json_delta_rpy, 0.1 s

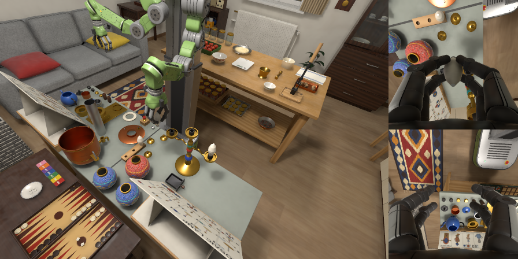R 185 -482 281, 0 0 -100, -8 100 0, 65, tips 18 -40 146, 18 40 146, -18 40 146, -18 -40 146. L 485 296 279, 1 0 -100, -97 24 -1, 8, tips 19 12 145, 18 -13 145, -18 -13 145, -18 13 145. Base. Camera 939 749 883, -61 -33 -72, -56 82 10

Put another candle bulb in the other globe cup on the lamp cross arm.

{"right": {"grip": 0.52}, "left": {"position": {"x": -7.6, "y": 12.8, "z": 0.1}, "rotation": {"roll": -0.2, "pitch": 0.1, "yaw": 9.7}, "grip": 0.00, "index": {"index_x": 1.0, "index_y": 0.0, "index_z": 0.1}, "middle": {"middle_x": 1.0, "middle_y": 0.0, "middle_z": 0.1}}}
